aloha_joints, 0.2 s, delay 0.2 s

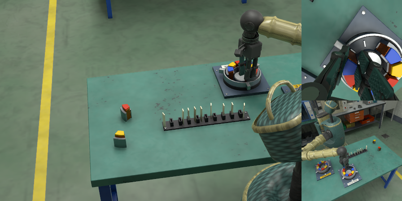R joints 122 63 73 100 106 100 -49, 704 -425 86, 1 1 -100, 100 -10 1, 23. Torso joints 404. Base. Camera -492 737 1234, 68 -40 -61, -54 -84 -6
[2.134, 1.107, 1.283, 1.739, 1.850, 1.738, -0.853, 0.20, 0.404, 0.000, 0.000, 0.000]

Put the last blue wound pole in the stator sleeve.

[2.128, 1.109, 1.277, 1.746, 1.847, 1.729, -0.850, 0.00, 0.404, 0.000, 0.000, 0.000]
